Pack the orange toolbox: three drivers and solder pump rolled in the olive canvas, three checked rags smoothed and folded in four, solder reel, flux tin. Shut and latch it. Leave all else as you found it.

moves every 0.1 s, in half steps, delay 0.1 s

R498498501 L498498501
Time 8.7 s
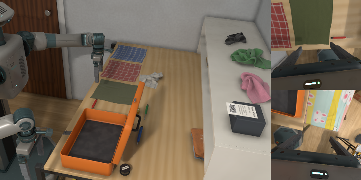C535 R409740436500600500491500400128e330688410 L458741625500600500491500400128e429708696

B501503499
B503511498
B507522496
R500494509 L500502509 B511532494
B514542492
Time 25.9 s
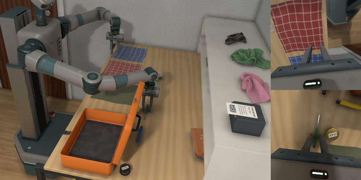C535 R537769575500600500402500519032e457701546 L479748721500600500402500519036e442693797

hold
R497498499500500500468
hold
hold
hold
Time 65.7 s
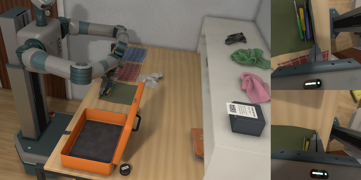C535 R463761606468595506407468519003e447676528 L473761653468595506407467518002e486705733

R516498496503500514500 L519498497502500512500e505494484
R519498497500500513500 L519498497503500514500e506492481
R519498497502500512500 L519496497503500514500e506490481
R519498497502500512500 L519498497503500514500e507486478
R516500496503500514500 L517500498503500514500e506490477
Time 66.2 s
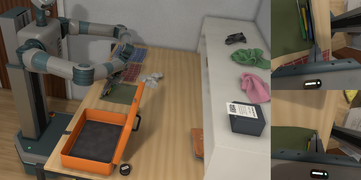C535 R468761605458591509411458518003e449680531 L478761653458590508412457518002e487703730

R516502496501500515500 L516502496503500514500e505498475
R517502498502500517500 L517502498503500514500e505502475
R516504496502500517500 L517504498503500514500e505500472
R516504496504500516500 L517504498504500516500e504500470
R518504495503500514500 L516502496504500516500e506494465
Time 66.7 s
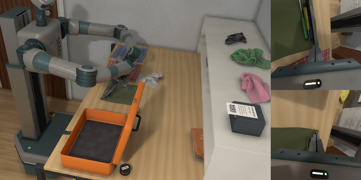C535 R472761604447584511417446517003e452684535 L482762652447584510417446517002e488702725

R516506496503500514500 L516504496504500516500e504498466
R514506497501498515500 L514504497503500514500e506492465
R512504498503498514500 L512504498502500512500e505494468
R510502497501500511500 L511502499503500510500e504490470
R506500499501500506500 L506500499e505492475
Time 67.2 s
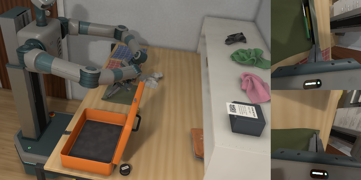C535 R475763603438577513424437515003e455689540 L486763651438577512424437515002e489700719

R502498499499500503500 Le501496486
L500498500500500500500
hold
hold
hold
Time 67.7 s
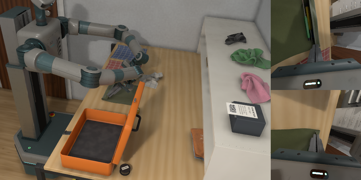C535 R476763603437577512425436515003e455689541 L486763651437577512424436515002e489700718

R502498499 L501498502
R504498500 L503498501501502502500
R506498499501500502500 L505498502
R506500499 L506498499
hold
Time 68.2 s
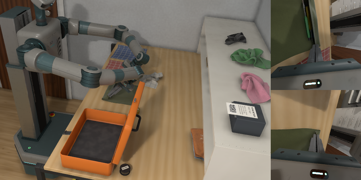C535 R477763603437576513425436515003e456689542 L487763651437576513425436515002e489700716

R500498500500498500500 L500498500500500500500
hold
hold
hold
L498498501
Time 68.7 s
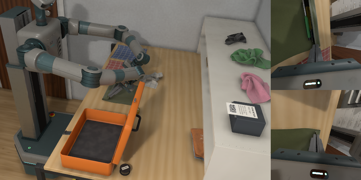C535 R477763603437576512425435514003e456689542 L487763651437576513425436515002e489700716

hold
R498498501
R498498501500500500517 L498498501500500500518
R500498500 Le502492492
R502496499 L502496499
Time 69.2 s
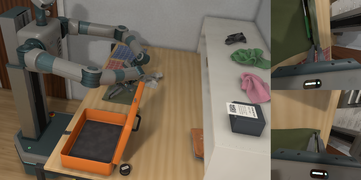C535 R477763603437576512425435514020e456689542 L487763651437576513425435515020e489700716

R506494499 L506494499e501480490
R511492499 L510492497e501482486
R514490497 L514490497e500480484
R517490498501500497500 L519488497499500498500
R520486496499502494500 L523486497500500496500
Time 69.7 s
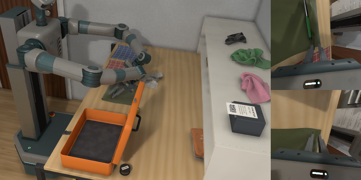C535 R480761603437576512425435514020e457689544 L490761650437576512425436515020e490695714

R527482495498500492500 L527482495498500492500
R533474494498500488500 L530476493498500488500
R537470494498500483500 L537472494497500481500
R539470493497500481500 L539470493497500481500
R536472492497500481500 L537470494497500481500
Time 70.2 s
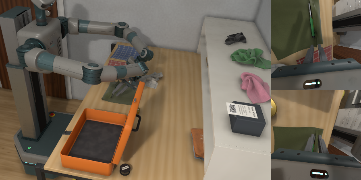C535 R488757601444582511419443515020e457684544 L498757649444582511419443516020e490690713

R530476493496500484500 L528476494497500486500
R520482496496500488500 L520482496498500488500
hold
L504494500
hold
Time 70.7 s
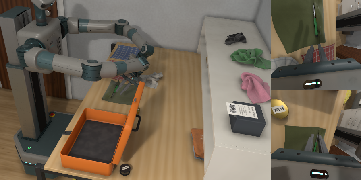C535 R492753600451587510415450517020e457680545 L502753648451587510415450517020e490687713

hold
hold
R495498507500500496540 L502498499498500496497
R491498516500500491540e496486497 L508500498498500492500
R482498535498500483540e494478494 L518500495496500484500e499486503
R474500548496500475538 L527502495496500475500
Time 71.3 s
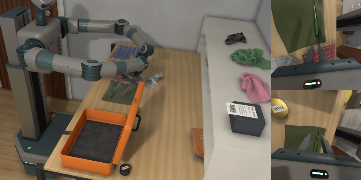C535 R492754602454588509414453517062e456678544 L504754647453588509414452517017e490686714

R466500564495500469500 L536500492495498469500
R464502572494500464500 L543504491493498465500
R462502573494500464500 L547504491492500464500
R463508570494502464500 L551510489492500464500
R464514560495502469500 L552514488493500465500
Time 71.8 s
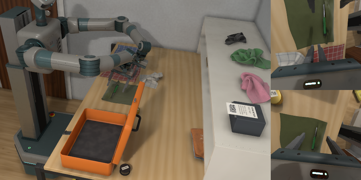C535 R485754616476597505405476518098e455670543 L512755646475597505405475519017e489682718

R466520550496500471500 L556520486493500470500e500498500
R471526538496500475500 L557524488495500473500
R473530530498500479500 L554526487495500478500
R478530523498500483500e509498520 L543524491497500481500
R483530516499500489500e508506514 L530520493498500488500
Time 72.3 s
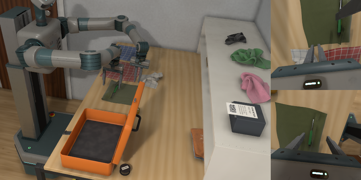C535 R478761626498600501402498519098e456667548 L526760643497600500402497519017e489682718

R489530508499500494500e508508514 L518516495498500492500
R493530504e506518508 L512514496
R496528500e505522502 L505512497
R496524500e504522500 L504510498
R498518501 L502508499
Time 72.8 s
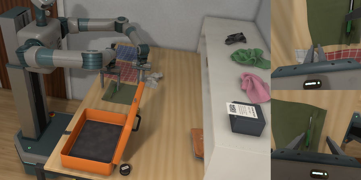C535 R477767627500600500402500519098e457670549 L529764642500600500402500519017e489684717

R498512501
hold
hold
hold
R497498499500500500497
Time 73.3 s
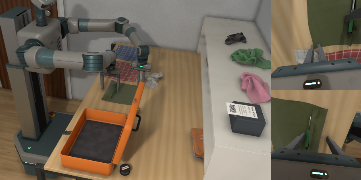C535 R477769627500600500402500519098e458671550 L529765642500600500402500519017e489685717

R497498499500500500496
hold
R498498501500500500497
hold
R500498500500500500497
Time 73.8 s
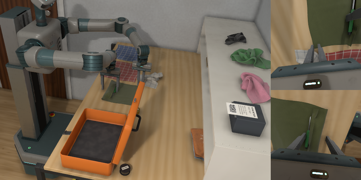C535 R477769627500600500402500519091e458671550 L529765642500600499402500519017e489685717

hold
R497498499500500500497
hold
R497498499500500500497
hold
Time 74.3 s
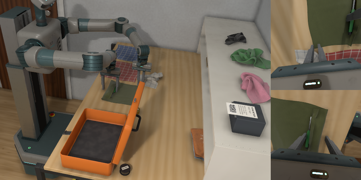C535 R477769627500600500402500519082e458671550 L529765642500600499402500519017e489685717

R498498501500500500497
hold
R498498501500500500497
hold
R497498499499500498497
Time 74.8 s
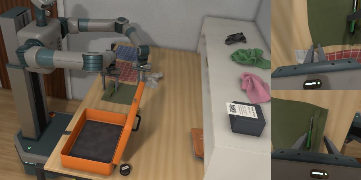C535 R477769627500600500402500519076e458671550 L529765642500600499402500519017e489685717

hold
R497500499500500500497
hold
R500498500500500500497
hold
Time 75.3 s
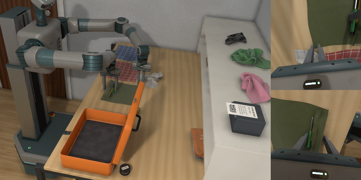C535 R477769627500600500402500519067e458671550 L529765642500600500402500519017e489685717

R498498501500500500497
hold
R497500499500500500497
R497498499
R497498499500500500497
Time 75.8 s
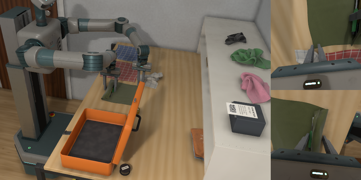C535 R477769627500600500402500519061e458671550 L529765642500600499402500519017e489685717

hold
R498498501500500500497
hold
R498498501500500500497
hold
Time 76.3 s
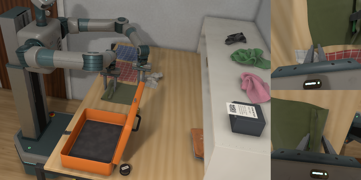C535 R477769627500600500402500519052e458671550 L529765642500600499402500519017e489685717

R497498499502500499497
hold
R497498499500500500497
hold
R500500500499500498497
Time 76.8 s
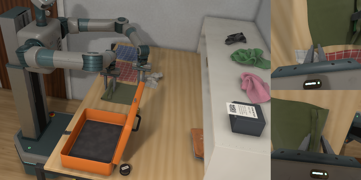C535 R477769627500600500402500519044e458671550 L529765642500600499402500519017e489685717

hold
hold
R497498499500500500500
hold
hold
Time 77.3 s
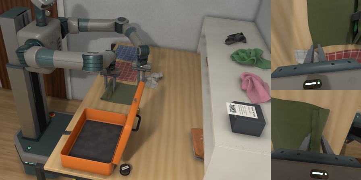C535 R477769627501600500402501519044e458671550 L529765642500600499402500519017e489685717

hold
hold
hold
hold
hold
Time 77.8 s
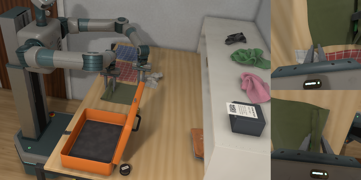C535 R477769627501600500402501519044e458671550 L529765642500600499402500519017e489685717

hold
hold
hold
hold
hold
hold
